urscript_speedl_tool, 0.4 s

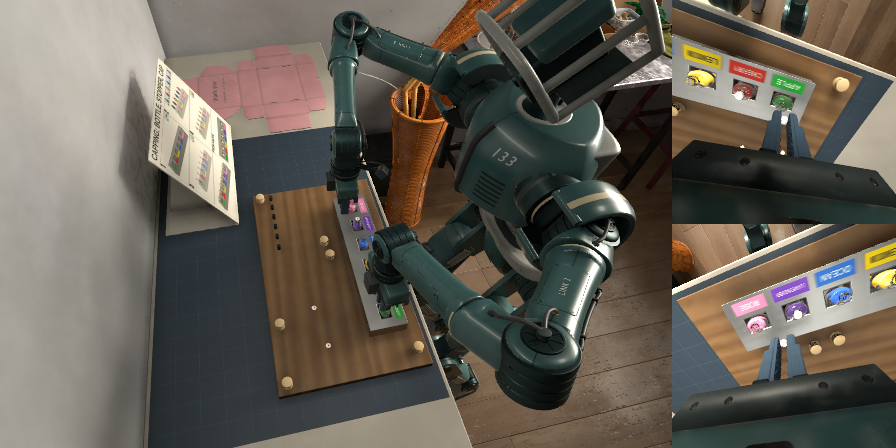R 22 823 713, -1 100 -1, 11 -1 -99, 10. L 102 818 443, -1 100 -1, 29 -1 -96, 9. Base. Camera 914, 0 78 62, 100 0 0

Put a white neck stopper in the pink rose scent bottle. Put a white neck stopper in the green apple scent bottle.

speedl(in_tool([0.049, -0.070, -0.013, 0.00, 0.00, 0.00]), a=5) # right
rq_move(238) # right
speedl(in_tool([0.015, -0.007, -0.003, 0.00, 0.00, 0.00]), a=5) # left
rq_move(240) # left
set_base([0.000, 0.000, 0.000])
